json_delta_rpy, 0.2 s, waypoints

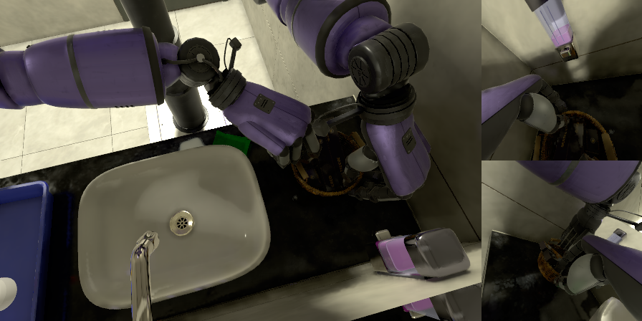R 578 318 86, 25 25 -94, 61 71 35, 1, tips 25 69 217, 41 93 219, 10 98 219, -17 71 102, -38 71 92. L 710 433 89, -6 -11 -99, -84 -53 11, 0, tips 25 -70 217, 37 -93 220, 7 -95 219, -22 -88 212, -48 -92 191. Camera 817 128 714, -36 6 -93, 24 97 -3

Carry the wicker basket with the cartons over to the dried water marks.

{"right": {"position": {"x": 47.4, "y": -2.2, "z": -0.5}, "rotation": {"roll": 1.1, "pitch": 0.0, "yaw": 3.5}, "thumb": {"thumb_x": 3.9, "thumb_y": 17.9, "thumb_z": -6.0}, "index": {"index_x": -2.1, "index_y": -9.1, "index_z": -3.0}, "middle": {"middle_x": -0.5, "middle_y": -7.1, "middle_z": -3.2}, "ring": {"ring_x": 0.0, "ring_y": 2.0, "ring_z": -3.0}, "little": {"little_x": 0.7, "little_y": 0.5, "little_z": -2.1}}, "left": {"position": {"x": 36.7, "y": 7.3, "z": -2.1}, "rotation": {"roll": 0.6, "pitch": -0.9, "yaw": 4.0}, "thumb": {"thumb_x": 2.9, "thumb_y": -18.0, "thumb_z": -5.7}, "index": {"index_x": -1.5, "index_y": 12.7, "index_z": -4.5}, "middle": {"middle_x": 1.1, "middle_y": 4.3, "middle_z": -2.7}, "ring": {"ring_x": -0.3, "ring_y": 1.3, "ring_z": -0.9}, "little": {"little_x": 0.1, "little_y": 0.0, "little_z": 0.0}}}
